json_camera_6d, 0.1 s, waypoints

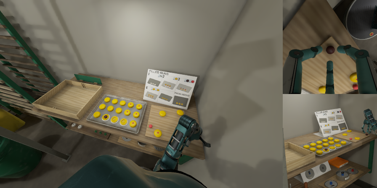R 299 302 636, 0 70 71, -100 6 -5, 44, tips 0 -30 152, 26 15 152, -27 15 152. Base. Head 47 45. Camera 1518, 0 -71 -71
{"arm": {"position": [0.299, 0.302, 0.636], "rotation": [0.079, 0.708, -0.702, -0.997, 0.058, -0.053], "gripper": 0.044, "thumb": [0.000, -0.030, 0.152], "index": [0.026, 0.015, 0.152], "middle": [-0.027, 0.015, 0.152]}, "base": [0.000, 0.000, 0.000], "head": [0.828, 0.787]}

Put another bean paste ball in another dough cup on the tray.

{"arm": {"position": [0.299, 0.317, 0.652], "rotation": [0.087, 0.709, -0.700, -0.996, 0.065, -0.058], "gripper": 0.046, "thumb": [0.000, -0.031, 0.152], "index": [0.027, 0.016, 0.152], "middle": [-0.027, 0.016, 0.152]}, "base": [0.001, 0.000, 0.000], "head": [0.824, 0.787]}
